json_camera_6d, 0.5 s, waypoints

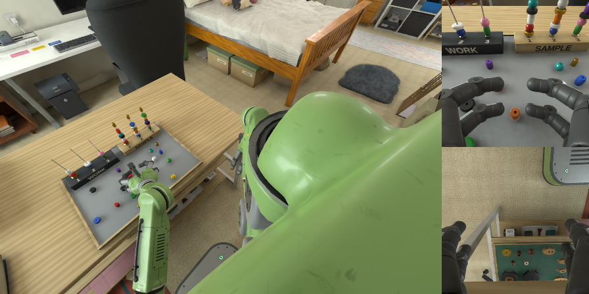R 115 55 797, 0 60 80, -68 59 -44, 126, tips 18 -74 147, 18 74 147, -18 74 147, -18 -74 147. L -328 97 699, -58 -22 78, 74 -54 40, 26, tips 18 21 131, 18 -21 130, -18 -21 130, -18 21 130. Base. Camera 670, 0 -59 -81
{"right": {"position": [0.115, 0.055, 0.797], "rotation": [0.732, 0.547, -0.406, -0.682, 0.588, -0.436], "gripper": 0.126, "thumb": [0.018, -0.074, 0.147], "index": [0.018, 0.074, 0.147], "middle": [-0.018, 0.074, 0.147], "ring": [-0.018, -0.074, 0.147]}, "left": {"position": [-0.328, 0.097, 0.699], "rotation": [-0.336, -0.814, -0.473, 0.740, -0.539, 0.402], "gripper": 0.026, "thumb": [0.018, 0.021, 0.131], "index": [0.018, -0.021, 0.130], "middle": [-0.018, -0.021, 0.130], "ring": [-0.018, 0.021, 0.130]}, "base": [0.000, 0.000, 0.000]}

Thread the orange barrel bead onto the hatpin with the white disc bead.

{"right": {"position": [0.115, 0.055, 0.798], "rotation": [0.732, 0.547, -0.406, -0.682, 0.588, -0.435], "gripper": 0.126, "thumb": [0.018, -0.074, 0.147], "index": [0.018, 0.074, 0.147], "middle": [-0.018, 0.074, 0.147], "ring": [-0.018, -0.074, 0.147]}, "left": {"position": [-0.327, 0.109, 0.715], "rotation": [-0.336, -0.815, -0.473, 0.741, -0.539, 0.402], "gripper": 0.010, "thumb": [0.018, 0.013, 0.131], "index": [0.018, -0.012, 0.131], "middle": [-0.018, -0.012, 0.130], "ring": [-0.018, 0.012, 0.130]}, "base": [0.000, 0.000, 0.000]}
